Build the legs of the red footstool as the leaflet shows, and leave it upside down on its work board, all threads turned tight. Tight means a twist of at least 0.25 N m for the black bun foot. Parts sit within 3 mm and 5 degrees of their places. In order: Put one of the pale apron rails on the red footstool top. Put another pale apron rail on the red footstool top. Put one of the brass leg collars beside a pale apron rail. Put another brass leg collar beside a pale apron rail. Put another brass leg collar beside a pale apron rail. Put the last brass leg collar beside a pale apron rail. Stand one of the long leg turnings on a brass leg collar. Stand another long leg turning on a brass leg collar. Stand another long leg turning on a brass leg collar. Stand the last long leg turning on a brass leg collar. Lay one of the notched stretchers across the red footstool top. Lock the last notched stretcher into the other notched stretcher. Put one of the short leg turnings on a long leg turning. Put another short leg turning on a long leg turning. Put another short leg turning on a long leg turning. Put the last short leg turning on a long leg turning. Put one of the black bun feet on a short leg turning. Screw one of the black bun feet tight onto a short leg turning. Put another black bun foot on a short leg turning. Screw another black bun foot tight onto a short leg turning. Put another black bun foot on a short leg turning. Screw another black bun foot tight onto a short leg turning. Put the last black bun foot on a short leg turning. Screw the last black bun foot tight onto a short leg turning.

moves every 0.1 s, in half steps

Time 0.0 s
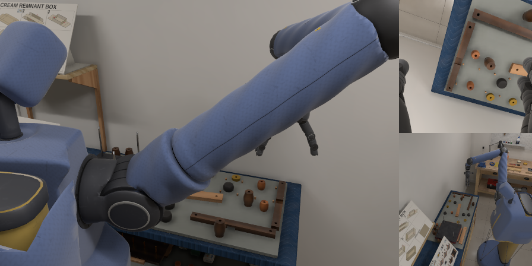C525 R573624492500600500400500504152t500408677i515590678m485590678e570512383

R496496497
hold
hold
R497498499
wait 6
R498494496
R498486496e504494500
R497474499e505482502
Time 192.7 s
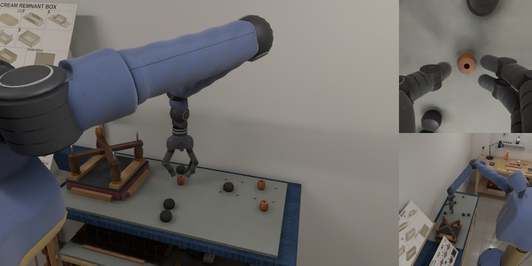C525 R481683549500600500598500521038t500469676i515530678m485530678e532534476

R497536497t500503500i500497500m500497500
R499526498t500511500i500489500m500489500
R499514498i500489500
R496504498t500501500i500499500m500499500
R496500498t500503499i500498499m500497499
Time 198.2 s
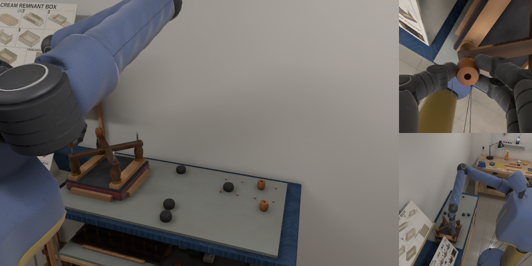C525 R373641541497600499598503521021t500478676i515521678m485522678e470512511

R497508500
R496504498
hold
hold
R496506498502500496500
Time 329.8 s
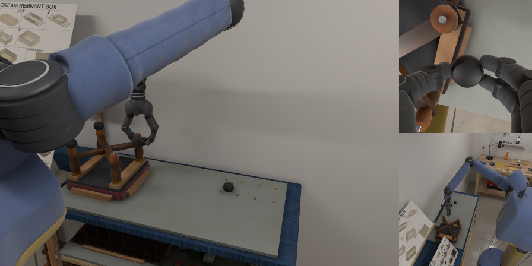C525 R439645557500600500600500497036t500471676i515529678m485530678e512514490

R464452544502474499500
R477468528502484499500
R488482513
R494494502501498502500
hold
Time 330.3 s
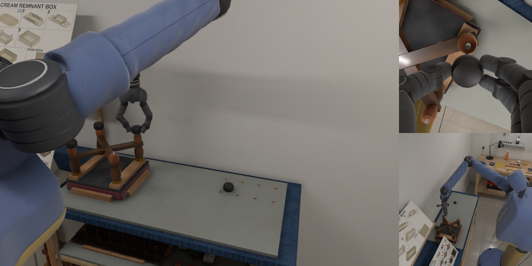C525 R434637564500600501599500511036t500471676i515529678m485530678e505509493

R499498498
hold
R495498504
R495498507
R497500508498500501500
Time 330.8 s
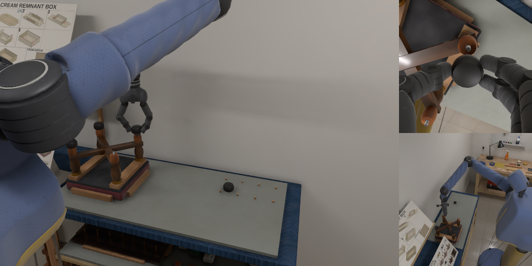C525 R434637565500600501599500512036t500471676i515529678m485530678e505510493

R497500508
R497500508
R497498508
R495500507500500503500
R495500507
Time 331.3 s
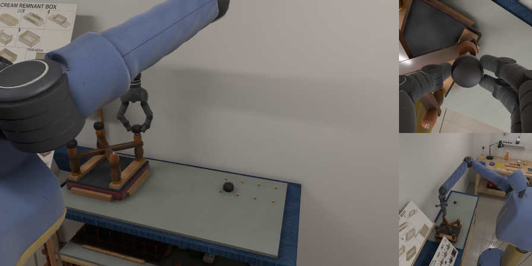C525 R434638568499600500599501512036t500471676i515529678m485530678e504511494

R497500508
R497500508
R497500508498500501500
R497500508
R497502505
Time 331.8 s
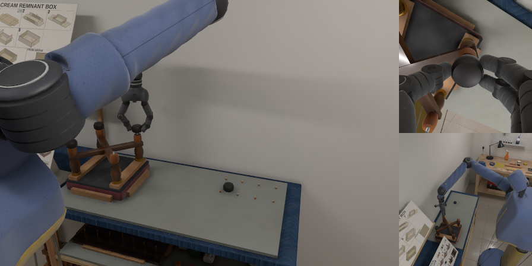C525 R434639571497600499599503512036t500471676i515529678m485530678e503512495

R497504505
R497504503
R497506500
R496506498e497504503
R496506498
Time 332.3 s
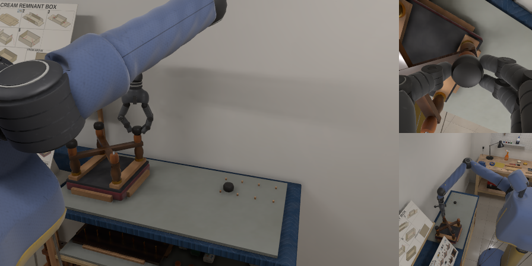C525 R433641571497600499599503512036t500471676i515529678m485530678e502513496

R496506498
R497506497
R499496498
hold
hold
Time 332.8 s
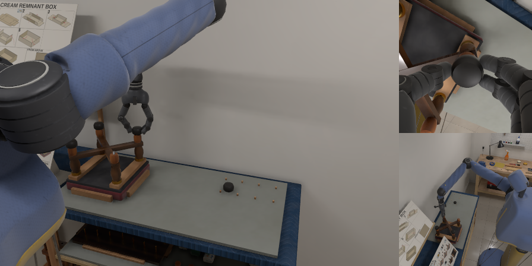C525 R433642572497600499599503512036t500471676i515528678m485530678e502513496

hold
R496498498500500500500
hold
R496498498500522500500t500515495i500489497m500487497
R497498500499562498500i500488497
R497498500497588500500
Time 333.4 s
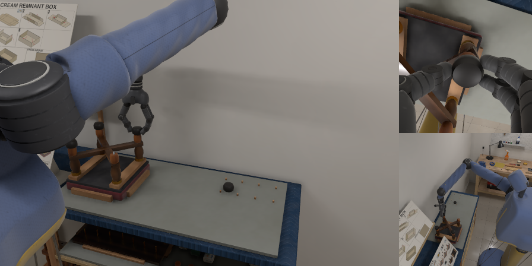C525 R434642572496600499598503481036t500471676i515529678m485530678e503516496

R496498498497594500500
R496498498497596497500
R496498498497598497500e505528503
R495498497496596498500
R495498497496596498500
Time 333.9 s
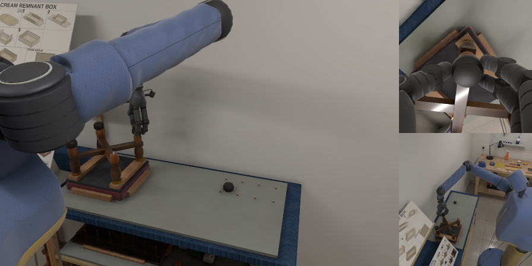C525 R434642572496600499543501410036t500471676i515529678m485530678e507524496

R495498497497596497500
R493496498497596497500
R493496498497596500500e503528503
R492498497497596500500
R492498497496596498500
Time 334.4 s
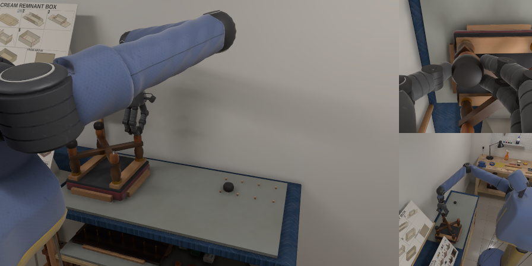C525 R435642572497600500454499411036t500471676i515528678m485530678e509532496

R492496499496596498500
R492496499497596500500
R490498501497592500500e498524504
R490496501497586500500e490492506
R490496501497586500500e493486504
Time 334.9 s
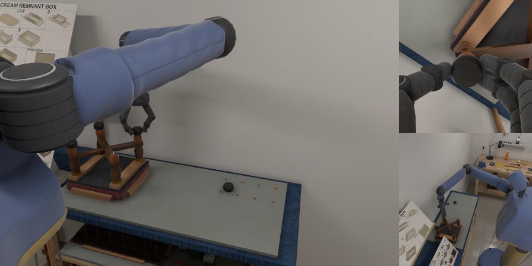C525 R435642571498600500402498479036t500470676i515528678m485530678e509536496

R490496501497592500500e497506503
R491496502496594501500e501520502
R493496501498588501500e500498500
R493496501498584501500e502494499
R493496501497584500500
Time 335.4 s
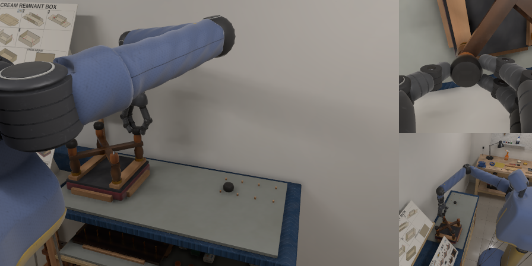C525 R434642571498600498421499561036t500469676i515527678m485529678e509535496

R493496501497584500500e503518500
R493496501500584500500e497488500
R493496501499584498500
R494496500499576498500t500512497i500493498m500493498e498506501
R496496501500548500500t500504499i500498499m500498499e502498499
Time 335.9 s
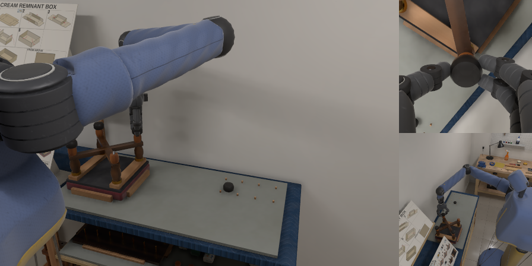C525 R434642571497600498483501599036t500469677i515527678m485529678e509536497

Rt500499500i500501500m500501500e502490499
R497500497t500498500i500502500m500502500e497484500
R499502496501486502500t500497500i500504500m500503500e499484498
R499500496501452502500t500496500i500506500m500505500
R499496498501418502500i500507500m500506500e493476501
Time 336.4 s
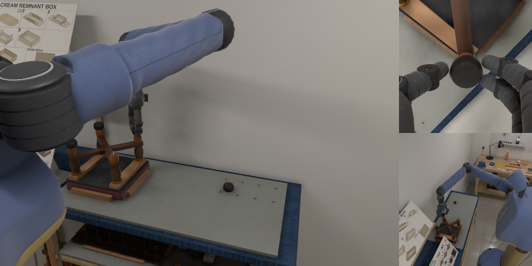C525 R434642571497600498462500593046t500464677i515533678m485533678e509531496

R499498498503404500500i500505500m500504500
R499496498504402502500e489472502
R499496498503404503500
R498496501504404502500
R497498500503402500500e487476503
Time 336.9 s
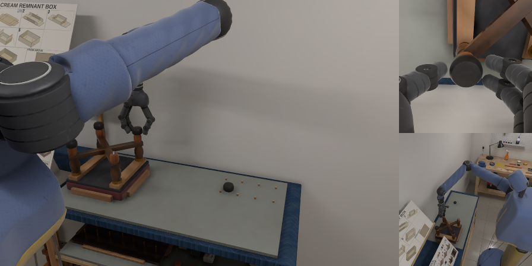C525 R434642571497600499403497524051t500463677i515536678m485536678e506523496

R497498497503402500500
R497496500503408503500e486472502
R499498498501414502500
R497496500503416500500e496494501
R497498500504412502500
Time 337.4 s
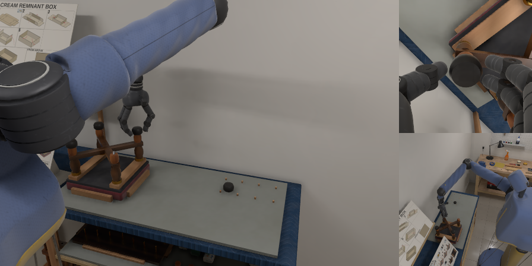C525 R434642571497600499419497442051t500463677i515536678m485536678e503516496

R499498498504406502500e486476502
R497496500503404500500
R494496500503404500500
R496498498503404503500
R499496498503404503500e482468500
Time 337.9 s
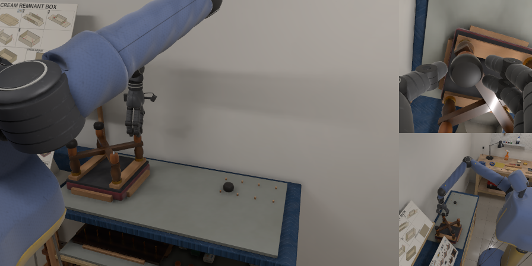C525 R434642572497600499498499400051t500463677i515536678m485536678e499508496

R497496497504404502500
R496496498504404502500
R496498495503402500500
R497496497503398500500e467464502
R496496498503398503500
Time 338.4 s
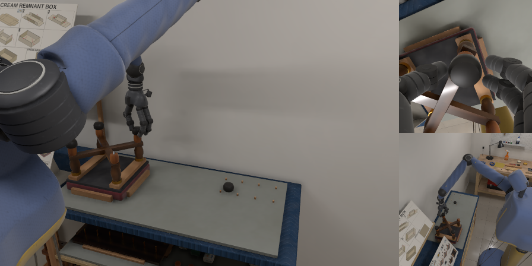C525 R434642571497600499581502441051t500463677i515536678m485536678e492497496

R496496498503400503500t500503500i500498500m500498500
R499498498503416500500t500511500i500489500m500489500e487490503
R499496498503438500500t500503499i500498500m500498500e510516502
R499498498501464502500t500508498i500494499m500494499e521530503
R499498498500486500500t500513496i500492498m500492498e518528503
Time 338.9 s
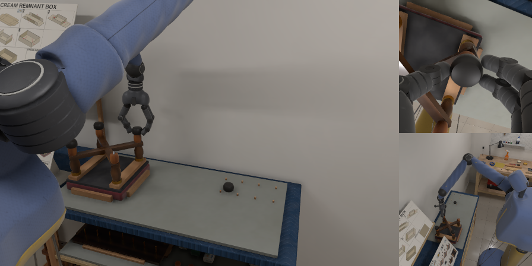C525 R434642571496600499600504497039t500468676i515530678m485530678e491496496

R499498498500496500500t500515495i500490497m500490497
Rt500517495i500490497m500490497
hold
Rm500490498
R499496498500504500500i500490498
R499496498499536498500e530546504
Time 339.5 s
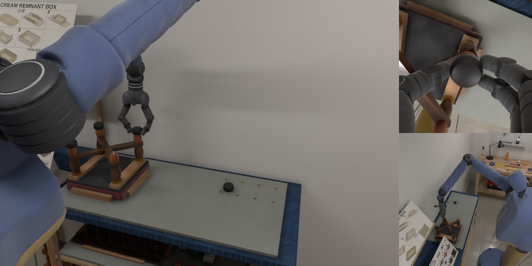C525 R434642571496600499600504493037t500469676i515529678m485529678e492497496

R499498498497576497500
R499498498496596498500
R499496498496598498500
R499496498496598498500
R497498497497598497500
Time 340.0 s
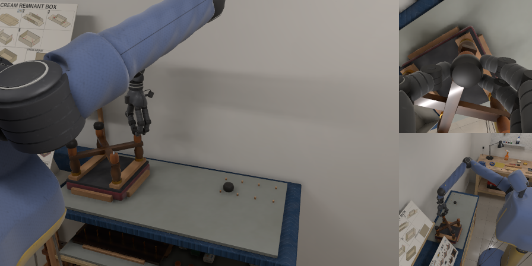C525 R434642572496600498557501418037t500470676i515528678m485529678e501511496

R497496497497596497500e515536503
R497498497496592498500
R497498497496588498500e507524502
R499496496496590498500e504516502
R497496497496596498500
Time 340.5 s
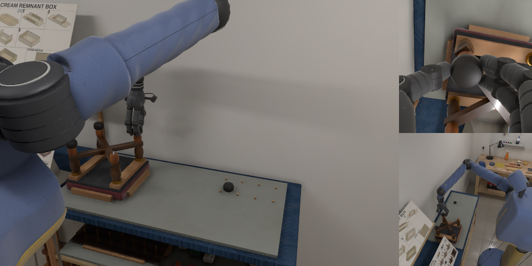C525 R434642572496600499472498404036t500470676i515529678m485529678e505518496

R497498497496598498500
R496496495496598498500e505532503
R496496495496596498500
R496496495494596500500
R496496495494596500500e505532503
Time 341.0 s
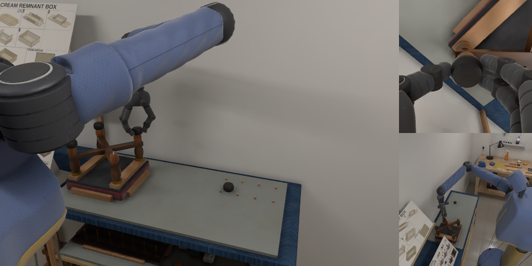C525 R435642571495600499406495466036t500470676i515529678m485529678e508526495

R495496497496596498500
R493496495496598498500
R493496495496596498500e504528502
R493496498496594498500
R493496498497592500500
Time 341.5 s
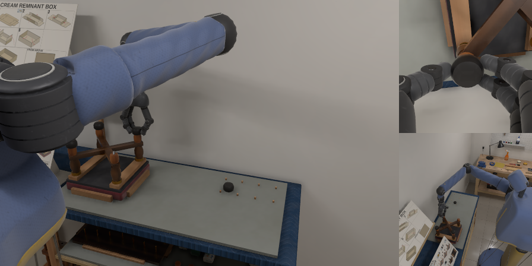C525 R435642571496600499416497554036t500470676i515529678m485529678e510533495

R493496498497592500500
R493496498496592498500e498524504
R493496498496588498500
R493496498497582500500t500512497i500491497m500491497e498502501
R494496500497554500500t500505499i500496499m500496499e494484502
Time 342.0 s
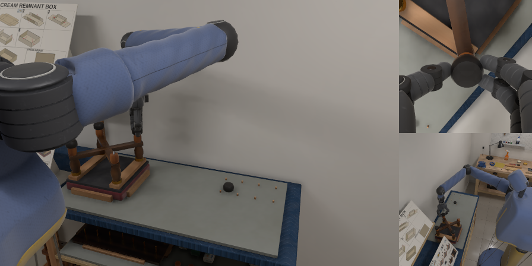C525 R434642571496600500482500598037t500470676i515529678m485529678e511538495

R494496500499522498500t500499500i500501500m500501500
R496496498500504500500t500498499i500502500m500502500e496484501
R499498498500492500500t500498499i500504500m500503500e499478498
R500498497501460502500t500497500i500504500m500504500e497480500
R499498498503424503500t500495500i500505500m500505500
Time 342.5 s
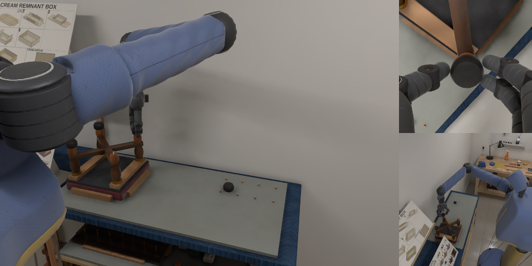C525 R434642571496600499466499594045t500466676i515533678m485533678e510532495

R500496500504406502500t500496501e493476501
R497496500504402502500
R497496500503402500500
R497496500504404502500e489472502
R499498498504404502500
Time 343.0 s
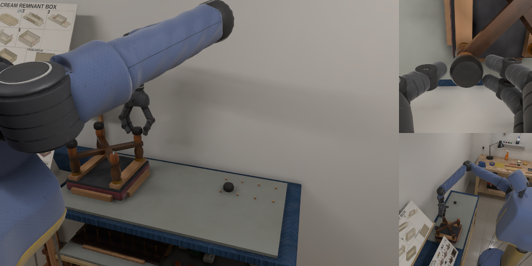C525 R435642571495600499404496528051t500462677i515536678m485536678e508525495

R499496498504402502500
R499498498504406502500e489476502
R497496500504414502500
R496496498503416500500
R496498498503412500500e490490504
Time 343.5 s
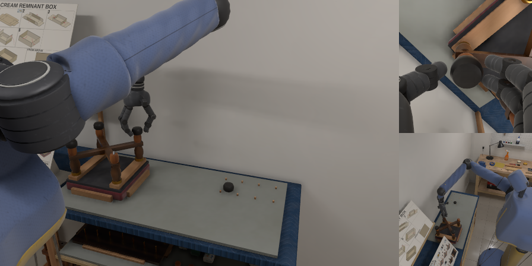C525 R435642571496600498417495445051t500462677i515536678m485536678e505517496

R496496501504406502500
R499498498504404502500
R497498497504404502500e481468503
R496496498504404502500
R494496500504402502500
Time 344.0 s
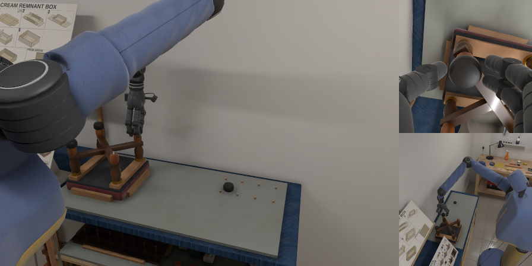C525 R434642571496600498495498400051t500462677i515536678m485536678e500509496

R497496500504404502500e476470503
R499496498504404502500
R497496497504402502500
R497498497504400502500e471468504
R497496497504398502500
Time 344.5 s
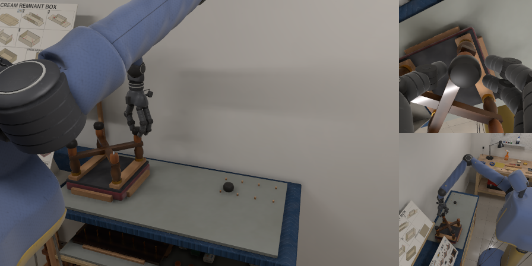C525 R434642571496600498578502438051t500462677i515536678m485536678e493499496

R497496497504398502500t500501500i500499500
R497498497504412502500t500510500i500490500m500491500e484488503
R497498497503434500500t500502500i500498500m500499500e507512502
R497496500501458502500t500506498i500496499m500496499e518528503
R499498498500482500500t500510496i500494497m500494498e518528503
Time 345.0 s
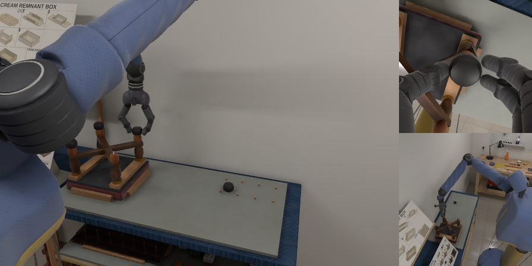C525 R434642571496600499600504497042t500467676i515531678m485532677e491496496

Rt500515495i500490497m500490497
Rm500492498
R499496498t500515496i500491498m500493499
R500496497500500500500
Rm500492499
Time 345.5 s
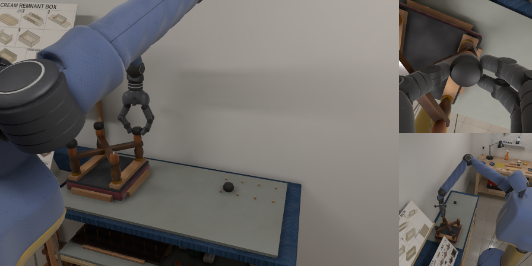C525 R434642571496600499600504498037t500469676i515528677m485528677e493498496

hold
R499496498499528498500i500491498m500493498e525544505
R499496498499568498500t500515496
R500498500499592498500
R499498498497598497500
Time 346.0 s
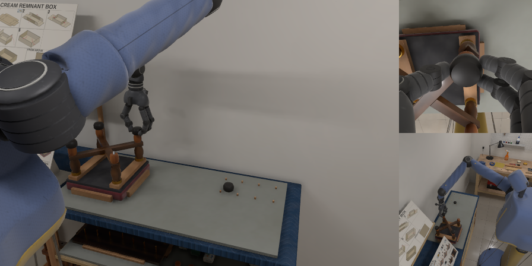C525 R434642571496600499586503449037t500469676i515528677m485528677e499507496

R499496498495600497500
R499498498495600497500
R500498500497598497500
R500496497497594497500e510530502
R500498497496588498500e503516503
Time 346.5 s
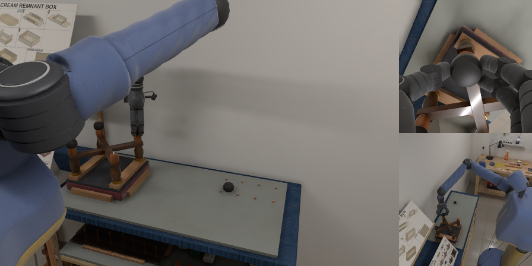C525 R434642572496600499512500401037t500469676i515529677m485528677e504517496

R500498497496588498500
R500496497495594497500e504526505
R500498497495598497500
R499498496496598498500
R499496496496598498500e510536502
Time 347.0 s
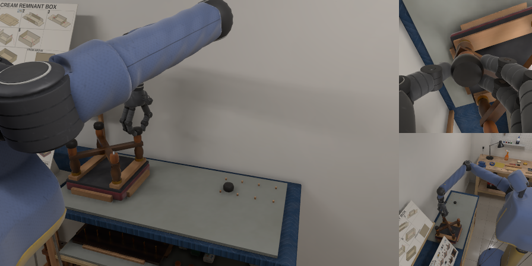C525 R435642572496600500429497430037t500470676i515529678m485529677e507523496

R498498494495598497500t500513496i500489497m500490497
R498498494496598498500e501528504
R496496495496598498500
R496496495494598500500
R496496495494596500500
